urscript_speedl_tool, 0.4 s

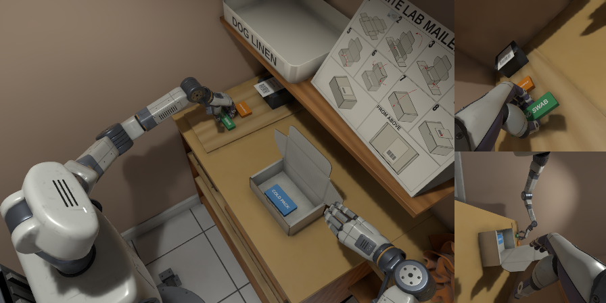R 244 884 380, 7 67 74, -87 -31 37, 94, tips 15 -8 124, 21 101 126, 4 101 125, -13 102 122, -28 101 104. L -94 1070 937, 0 100 0, -89 0 -45, 29, tips 16 -23 124, 21 -67 126, 4 -66 125, -13 -65 121, -28 -63 109. Base. Camera 1894, -6 81 58, 100 8 0

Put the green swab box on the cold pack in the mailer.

speedl(in_tool([0.000, 0.000, 0.000, 0.00, 0.00, 0.00]), a=5) # right
rq_move(7) # right
set_thumb([0.000, 0.000, 0.000]) # right
set_index([0.000, 0.000, 0.000]) # right
set_middle([0.000, 0.000, 0.000]) # right
set_ring([0.000, 0.000, 0.000]) # right
set_little([0.000, 0.000, 0.000]) # right
speedl(in_tool([0.000, 0.001, -0.096, 0.00, 0.00, 0.00]), a=5) # left
rq_move(218) # left
set_thumb([0.000, 0.000, 0.000]) # left
set_index([0.000, 0.000, 0.000]) # left
set_middle([0.000, 0.000, 0.000]) # left
set_ring([0.000, 0.000, 0.000]) # left
set_little([0.000, 0.000, 0.000]) # left
set_base([0.000, 0.000, 0.000])
